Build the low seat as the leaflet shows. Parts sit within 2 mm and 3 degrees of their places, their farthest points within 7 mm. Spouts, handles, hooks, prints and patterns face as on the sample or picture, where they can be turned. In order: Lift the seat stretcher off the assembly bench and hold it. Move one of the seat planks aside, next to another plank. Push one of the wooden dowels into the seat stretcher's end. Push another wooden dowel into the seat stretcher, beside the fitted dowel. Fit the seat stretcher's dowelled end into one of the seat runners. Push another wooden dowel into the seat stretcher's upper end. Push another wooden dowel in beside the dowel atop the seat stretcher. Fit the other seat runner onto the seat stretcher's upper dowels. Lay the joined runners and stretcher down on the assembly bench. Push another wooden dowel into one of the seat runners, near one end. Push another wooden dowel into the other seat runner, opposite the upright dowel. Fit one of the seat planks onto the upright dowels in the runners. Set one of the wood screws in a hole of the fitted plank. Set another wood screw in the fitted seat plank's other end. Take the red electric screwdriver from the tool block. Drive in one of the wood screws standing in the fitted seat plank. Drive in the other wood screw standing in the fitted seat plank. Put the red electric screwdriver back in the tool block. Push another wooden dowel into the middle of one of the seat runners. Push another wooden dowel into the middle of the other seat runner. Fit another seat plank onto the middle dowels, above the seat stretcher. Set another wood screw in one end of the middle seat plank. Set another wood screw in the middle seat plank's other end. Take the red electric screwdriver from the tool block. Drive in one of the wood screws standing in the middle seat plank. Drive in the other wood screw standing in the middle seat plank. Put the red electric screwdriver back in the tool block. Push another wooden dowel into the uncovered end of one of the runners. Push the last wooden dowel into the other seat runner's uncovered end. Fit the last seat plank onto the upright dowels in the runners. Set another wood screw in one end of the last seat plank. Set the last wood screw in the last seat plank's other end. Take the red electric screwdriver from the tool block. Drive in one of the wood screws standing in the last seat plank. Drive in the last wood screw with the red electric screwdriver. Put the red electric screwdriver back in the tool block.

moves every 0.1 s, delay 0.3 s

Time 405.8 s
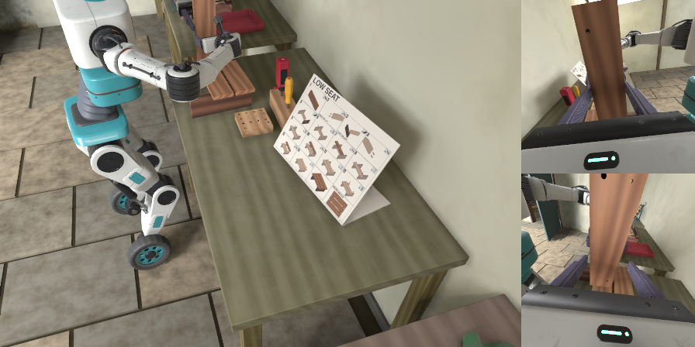C545 R455681617465531588593500537096e449650489 L449675624536516408407500463080e358655721

R521498491482499492500 L494510496517500506500
R521498492482499492500 L494512496517500506500
R522498492482499492500 L493514497517500507500
R522498491483499492500 L493515498517500507500
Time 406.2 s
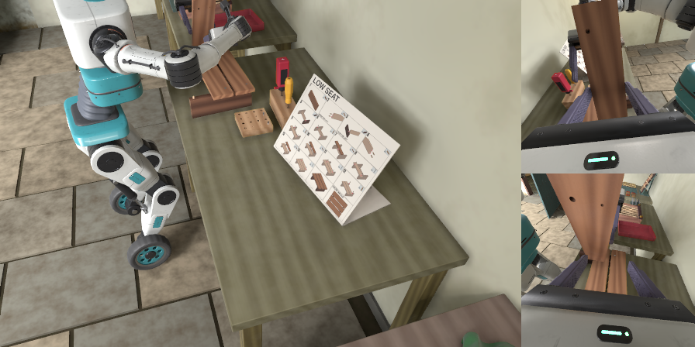C545 R464680612468554578592499539096e450641493 L446678623533543416407500464080e361637718

R522497491483499492500e504473525 L494515498517500506500e512462472
R522497490482499492500 L494515499517500506500
R521497490482499492500 L493516500518500507500
R522497490483499492500 L493517500518500507500
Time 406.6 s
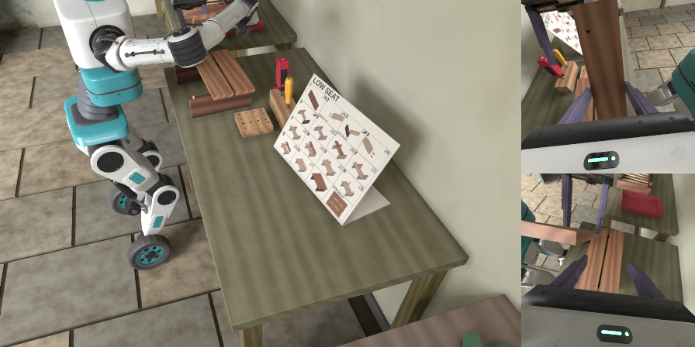C545 R474679608475576559591499540096e453631502 L443685621527567431407499464080e365620709

R523496490483499492500 L494516499517500506500
R522496490482499492500 L494516499517501506500
R522495490482499491500 L493516499517501507500
R522495490483499491500 L493516499517500507500
